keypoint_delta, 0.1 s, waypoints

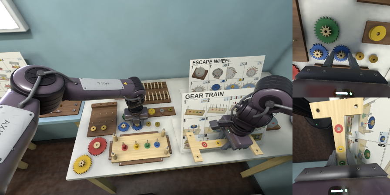R 303 524 217, 0 100 -1, -11 1 99, 29. L -50 647 374, 0 100 0, 99 0 10, 44. Base. Head -6 49. Camera 668, 0 75 66, 100 0 0

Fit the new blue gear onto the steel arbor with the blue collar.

R501500500498500510500500491 L500500500476500497523500502 B500501500 E497499
